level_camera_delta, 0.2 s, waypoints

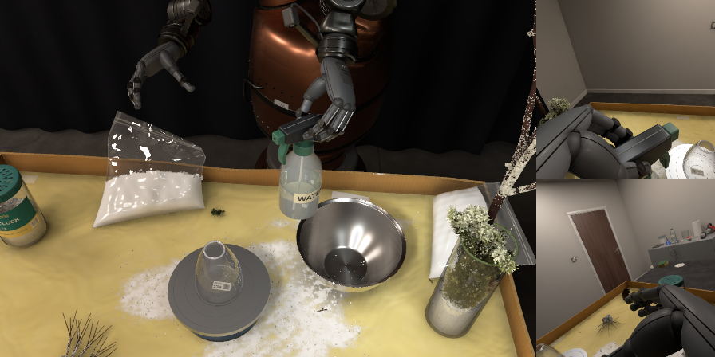R -196 565 739, 34 33 -88, -93 -3 -37, 81, tips 13 -10 103, 18 88 104, 4 89 105, -11 89 102. L 58 513 575, -55 76 -34, -51 1 86, 18, tips 14 -17 105, 18 -48 105, 4 -48 105, -11 -47 102. Camera 834, 0 73 68, 100 0 0

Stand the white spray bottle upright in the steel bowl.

R500500500t500500501i500501500m500501500r500501501 L542495480499502499485t501464485i499520490m500510495r501504498
